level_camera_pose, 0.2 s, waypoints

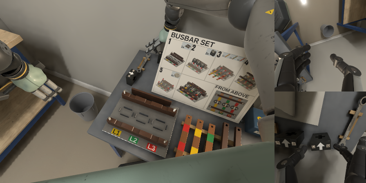R 155 510 615, 0 100 8, -99 -1 12, 72, tips 0 -46 145, 23 101 131, 0 44 147, -23 101 130. L -340 415 302, -9 94 32, -74 -28 62, 54, tips 0 37 145, 23 -35 147, 0 -35 147, -23 -35 147. Base. Head -9 56. Camera 591, 0 83 56, 100 0 0
R539628404500600508401499512072t500500500i500500500m500500500r500500500 L415604325491594532426472562054t500500500i500500500m500500500r500500500 B500500500 E500500

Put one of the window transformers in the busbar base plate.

R539631404500600507401499512072t500499500i500502498r500502498 L415604326491594532426472562054 E501500
